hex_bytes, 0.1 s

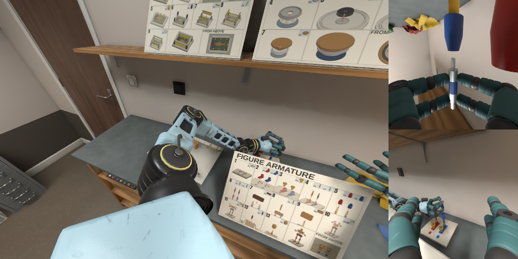R 512 318 245, -10 8 99, 100 0 10, 112, tips 19 -66 131, 19 66 131, -19 66 131, -19 -66 131. L 442 459 471, 99 0 12, -12 0 99, 8, tips 19 12 108, 19 -12 108, -19 -12 107, -19 12 108. Base. Head 72 38. Camera 655, 0 62 78, 100 0 0

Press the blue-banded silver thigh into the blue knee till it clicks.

80080080080080080000080080080080080080080080080080080080080F7FD805800800800FFF800800800800800800800800800800800800800800800800800
